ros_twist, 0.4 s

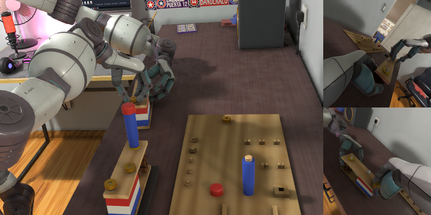R 549 36 112, -1 3 -100, 97 25 0, 15, tips 20 39 153, 34 74 155, 9 75 154. L 581 199 44, -69 -61 -38, -67 74 1, 38, tips 21 -27 153, 29 -85 154, 6 -87 154. Base. Camera 666 -1069 634, -2 89 -46, 100 -2 -10

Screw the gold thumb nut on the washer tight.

right_twist: {linear: {x: -0.001, y: 0.001, z: -0.001}, angular: {x: 0.00, y: 0.00, z: -0.73}}
right_gripper: {position: 0.000}
right_thumb: {thumb_x: 0.000, thumb_y: 0.000, thumb_z: 0.000}
right_index: {index_x: 0.000, index_y: 0.000, index_z: 0.000}
right_middle: {middle_x: 0.000, middle_y: 0.000, middle_z: 0.000}
left_twist: {linear: {x: 0.000, y: 0.000, z: 0.000}, angular: {x: 0.00, y: 0.00, z: 0.00}}
left_gripper: {position: 0.023}
left_thumb: {thumb_x: 0.000, thumb_y: 0.000, thumb_z: 0.000}
left_index: {index_x: 0.000, index_y: 0.000, index_z: 0.000}
left_middle: {middle_x: 0.000, middle_y: 0.000, middle_z: 0.000}
cmd_vel: {linear: {x: 0.000, y: 0.000}, angular: {z: 0.000}}
